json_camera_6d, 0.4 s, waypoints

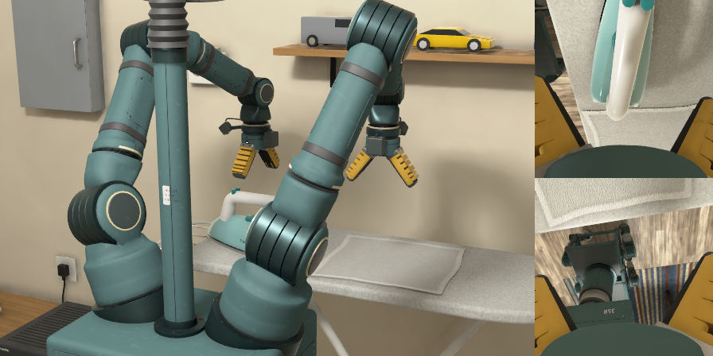R 238 10 1601, 1 97 25, 90 10 -42, 87. L -26 -13 1848, 1 97 25, 61 -20 77, 87. Camera 1521, -1 -97 -25
{"right": {"position": [0.238, 0.010, 1.601], "rotation": [0.428, -0.227, 0.875, 0.904, 0.100, -0.416], "gripper": 0.087}, "left": {"position": [-0.026, -0.013, 1.848], "rotation": [-0.796, -0.143, 0.588, 0.605, -0.202, 0.770], "gripper": 0.087}}

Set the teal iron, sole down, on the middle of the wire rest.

{"right": {"position": [0.238, 0.010, 1.601], "rotation": [0.428, -0.227, 0.875, 0.904, 0.100, -0.416], "gripper": 0.087}, "left": {"position": [-0.034, 0.058, 1.876], "rotation": [-0.800, -0.141, 0.583, 0.600, -0.202, 0.774], "gripper": 0.087}}
